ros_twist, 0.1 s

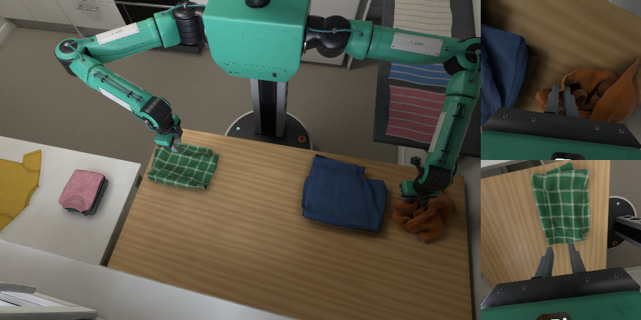R 456 -227 1030, 0 0 -100, -100 -1 0, 28. L 418 634 839, 0 0 -100, -18 98 0, 8. Base. Camera 896 216 1984, -40 -19 -90, -24 97 -9

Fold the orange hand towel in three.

right_twist: {linear: {x: 0.000, y: 0.000, z: 0.000}, angular: {x: 0.00, y: 0.00, z: 0.00}}
right_gripper: {position: 0.028}
left_twist: {linear: {x: 0.018, y: 0.052, z: 0.135}, angular: {x: -0.08, y: 0.04, z: 0.00}}
left_gripper: {position: 0.009}
cmd_vel: {linear: {x: 0.000, y: 0.000}, angular: {z: 0.00}}
